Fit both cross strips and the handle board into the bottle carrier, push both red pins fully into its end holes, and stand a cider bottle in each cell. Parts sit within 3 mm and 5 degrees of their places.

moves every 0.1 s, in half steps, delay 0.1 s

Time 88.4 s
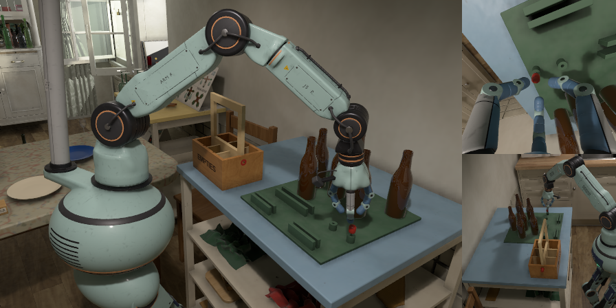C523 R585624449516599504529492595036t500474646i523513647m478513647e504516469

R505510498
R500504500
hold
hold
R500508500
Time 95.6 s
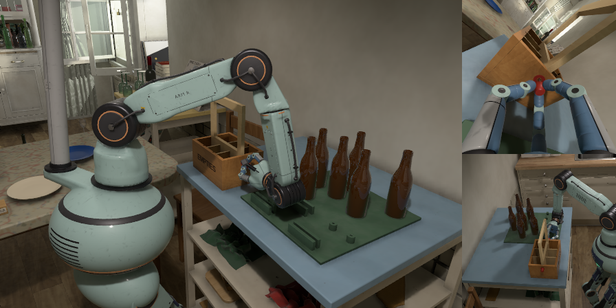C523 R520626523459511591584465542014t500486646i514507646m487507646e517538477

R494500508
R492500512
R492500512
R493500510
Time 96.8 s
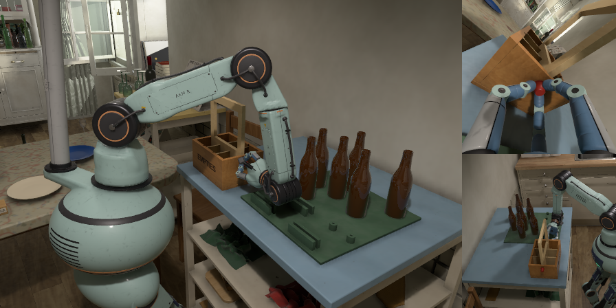C523 R518626527459511591584465542014t500486646i514507646m487508646e517537479

Rt500497500i503501500m498501500
Rt500495500i505502500m496502500
Rt500493500i506503500m495503500
Rt500493501i506504501
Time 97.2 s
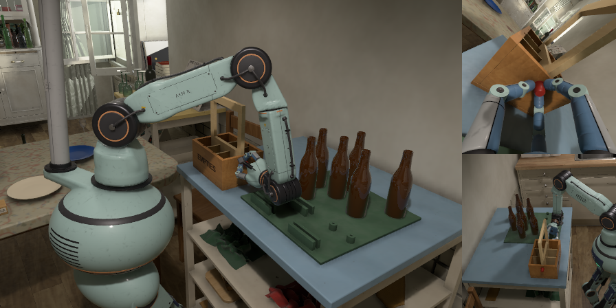C523 R517626527459511591584465542019t500483646i516509646m484509646e517537479

Rt500494501
Rt500495501i504503501
R500500500
Rt500497501
R500500500t500501500i498499499m502499499
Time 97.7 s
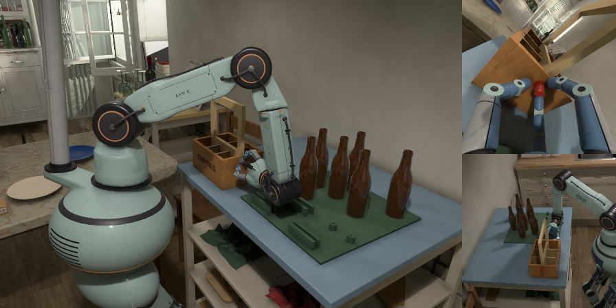C523 R518626527459511591584465542032t500475646i522512647m480511646e517537479

R501500498t500505498i493496497m507496497
Rt500504499i494497498m505497498
Rt500504499i495497499m504498499
Rt500498501i503502502m496503502
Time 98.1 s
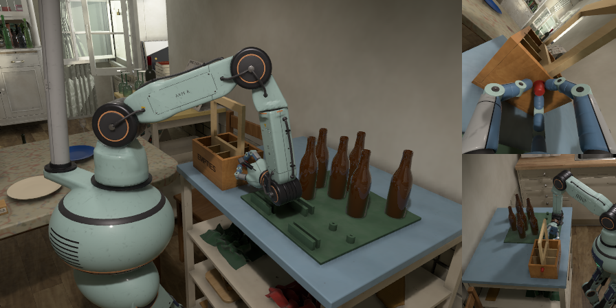C523 R518626526459511591584465542023t500479645i517510644m484509645e517537479

Rm494504502
Rm495503502
Rt500499501m498501501
hold
R503500497
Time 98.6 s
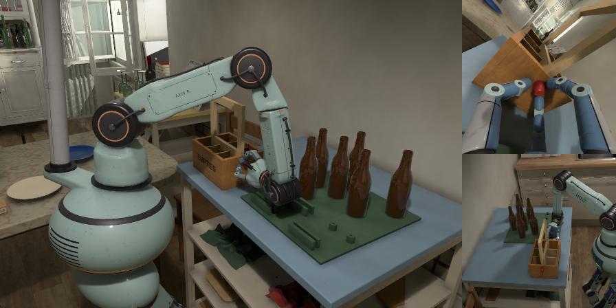C523 R518626526459511591584465542030t500477647i520512646m479512647e517537479

R507500490
R514496478495502502500t500491500i508505500m492504500
R526486466484504506500
R536472459470506513500
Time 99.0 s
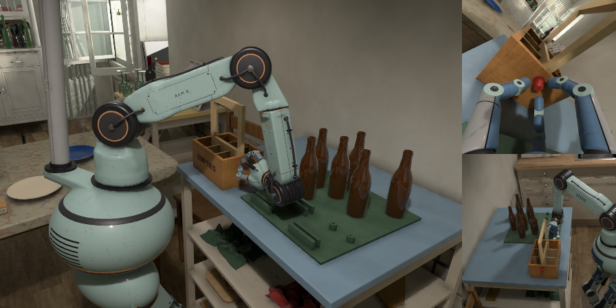C523 R520626523460514591585468542039t500472647i523514647m476514647e517537477

R541456463453510521500
R544444471441512524500
R541436477436514521500
R543432482432514520500
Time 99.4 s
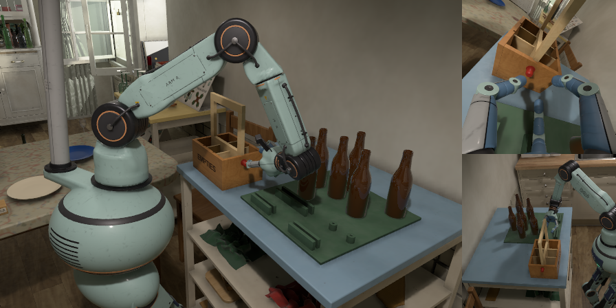C523 R530616515463541583591498542048t500468647i528516646m472516647e508521475

R541430488433514518500
R543430493433516513500
R544430500433518512500
R547434503435518508500
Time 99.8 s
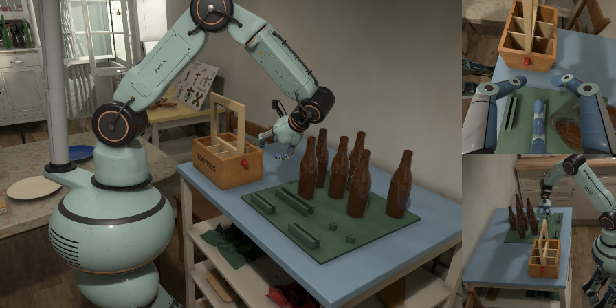C523 R539601511465574557594526524049t500468647i528517646m472516647e493504483

R554442507434520505500
R563448506433524503500
R569456503435526499500
R571466497435528497500
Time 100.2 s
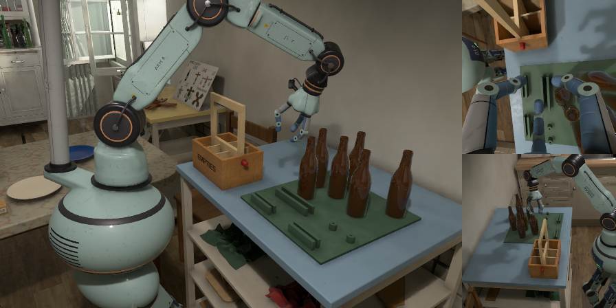C523 R552589511469593520594533492049t500468647i528517646m472516647e489502491

R569480494438530496500
R561494492446528498500
R543506493461522498500
R522514495478512499500
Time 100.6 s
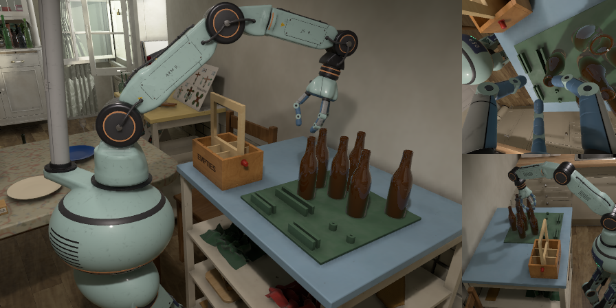C523 R566585509472595485590520460049t500468647i528517646m472516647e498513499

R507512499491504500500
R500508500
hold
hold
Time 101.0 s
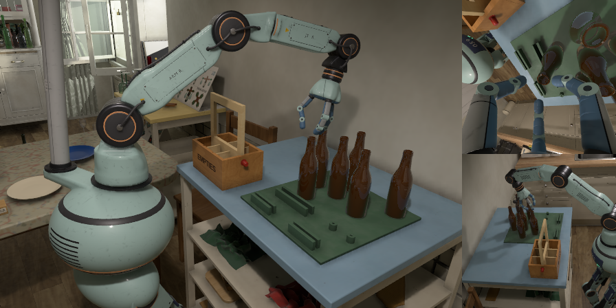C523 R568586509472594480588517456049t500468647i528517646m472516647e502518501

hold
R500506500
R498516499
R498528499
R498536499
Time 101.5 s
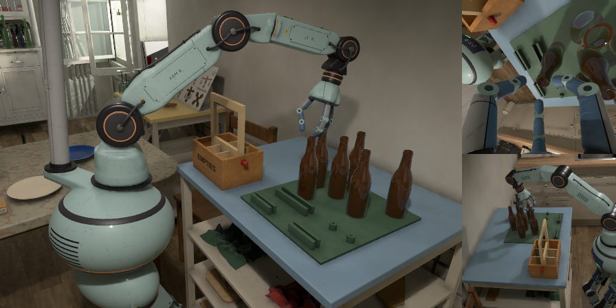C523 R568589508472594480588517456049t500468647i528517646m472516647e502518501

R500540500
R500540500
R500530500
R500518500
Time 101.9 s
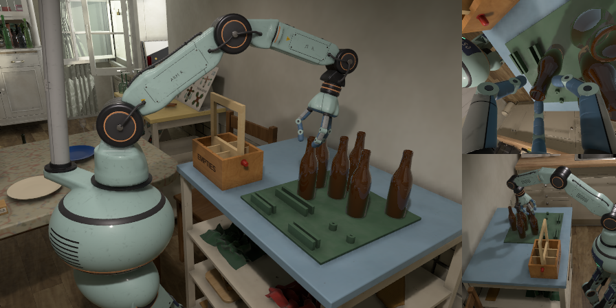C523 R568598508472594480588517456049t500468647i528517646m472516647e503519502

R498508499
hold
R500500500
Rt500506500i495497500m506497500
Rt500513500i490494500m512494500
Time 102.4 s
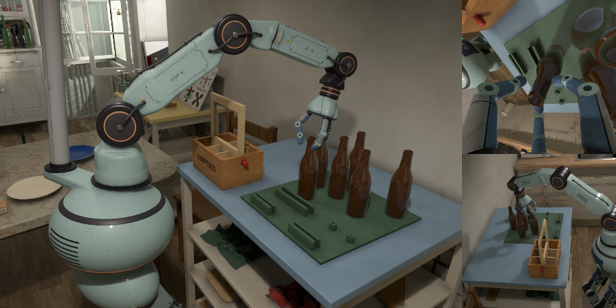C523 R568599508472594480588517456049t500468647i528517646m472516647e503520502

Rt500513500i490494500m512494500
Rt500512500i490494500m512493499
Rt500503499i497498499m504497498
Rt500506496i491494495m509495495
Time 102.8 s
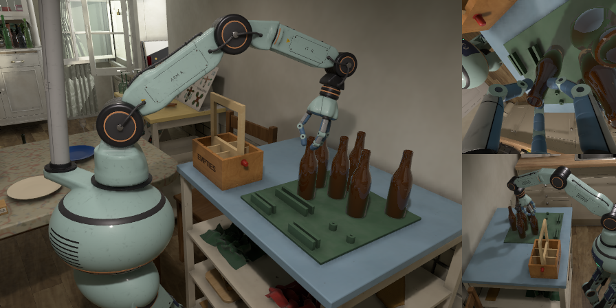C523 R568599508472594480588517456026t500480648i520512647m482511648e503520502

Rt500509495i488493493m512493493
hold
Rt500508496
hold
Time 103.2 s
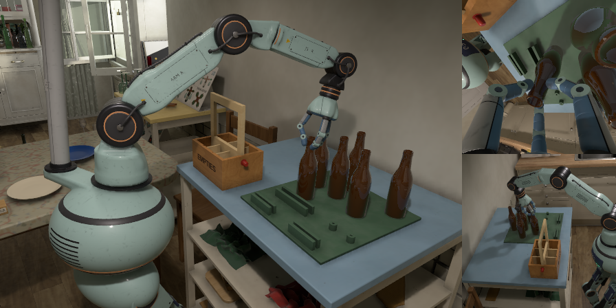C523 R568599508472594480588517456024t500481646i519511646m483510647e503520502

hold
R500494500
R499488502
R498476505
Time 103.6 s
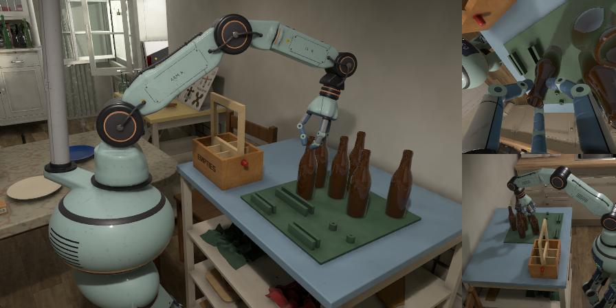C523 R568599508472594480588517456024t500481646i519511646m483510647e503519502

R492466514501502498500
R478452525t500509496i487493494m512493494
R466442537500502500500t500510496i485492493m514492493
R454432554498502499500t500512495i484491492m516491492
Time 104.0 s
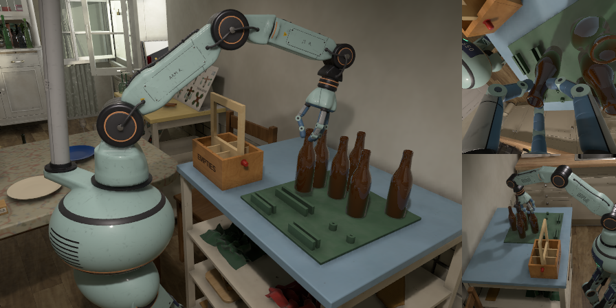C523 R565592511472594481588517455024t500481646i519511646m483510647e500516502

R442430561499504497500
R432430568
R425436569501502498500t500511495
R421444574
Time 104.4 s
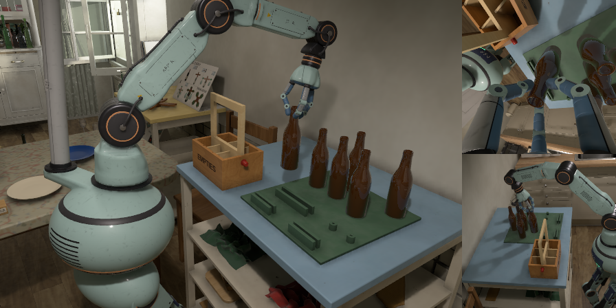C523 R553577524474595481587515454024t500482646i519511646m483510647e489506506

R419454578500502500500
R417466581502502501500
R416476585503500499500
R418484586
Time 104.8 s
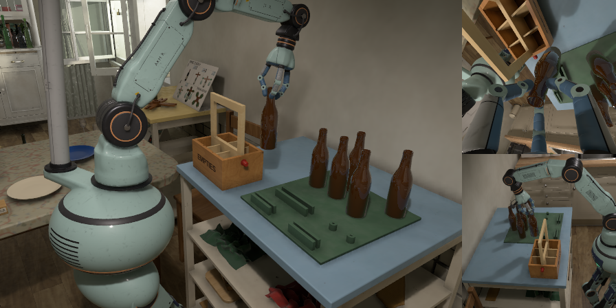C523 R535567541475595482587513453024t500482646i519511646m483510647e476498510

R417490588502498501500
R416496589504498500500
R420500585504498500500
R429504575
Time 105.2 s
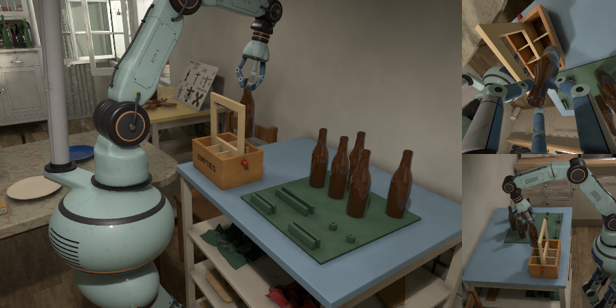C523 R516565561477596483588513454024t500482646i519511646m483510647e466495514

R439506562502498501500
R456510544
R469514530502498501500i483492491
R484514515
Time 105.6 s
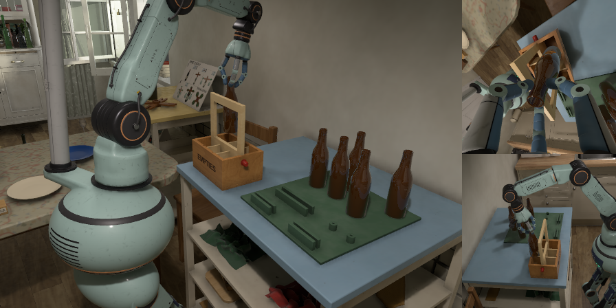C523 R503566575477596483589513456024t500482646i519511646m483510647e462496519

R496512505
R500508500
R500506500
R500504500
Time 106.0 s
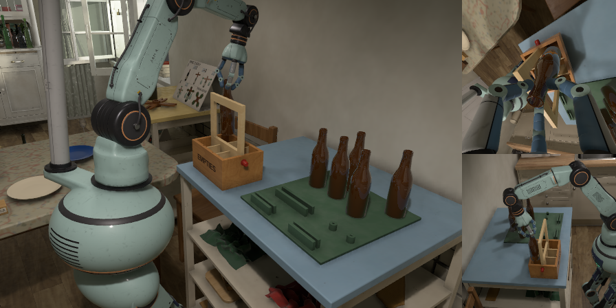C523 R501569577477596484589514456024t500482646i519511646m483510647e462496520

hold
hold
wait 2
R500500500
R498504499
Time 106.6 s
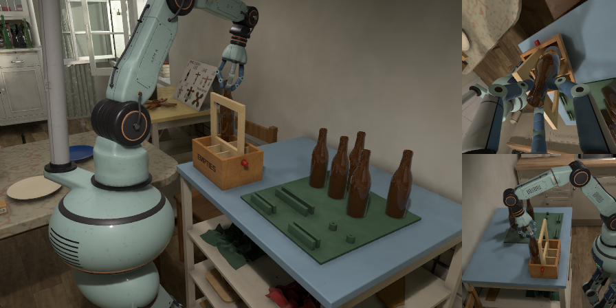C523 R501570577477596484589514456024t500482646i519511646m483510647e462496520

R496508498
R496512498
R497520497499500502500
R499526497
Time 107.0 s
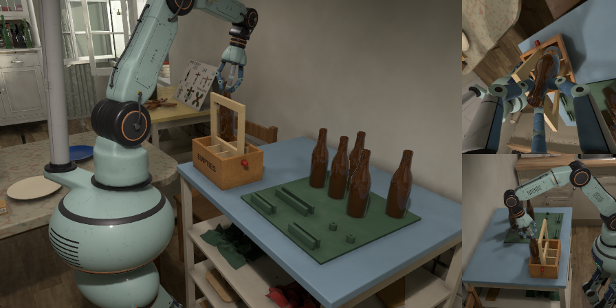C523 R500572576477596484589514456024t500482646i519511646m483510647e462496520

R500532500
R498540499
R498548499
R500552500
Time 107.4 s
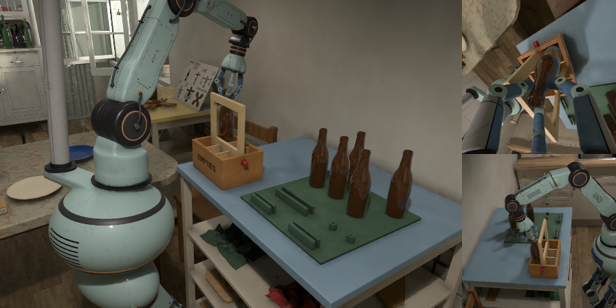C523 R500579576476596483589515456024t500482646i519511646m483510647e463497521

R502556501
R500554500
R500548500
R500538500
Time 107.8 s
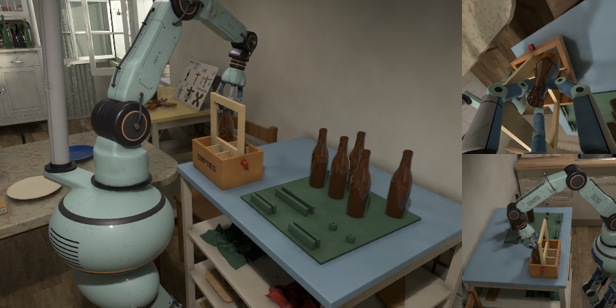C523 R500592576476596483589515456024t500482646i519511646m483510647e465500524

R500528500m516492491
R500518500
R500510500
R500506500t500508497i488493494m512494494
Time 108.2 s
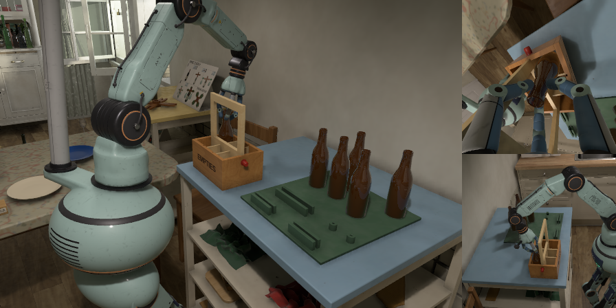C523 R500599576476596483589515456024t500482646i519511646m483510646e466501526

Rt500503499i496498498m504498498
Rt500499500i501501500m499500500
Rt500497500i503502500m498501500
Rt500495500i504502500m496502500
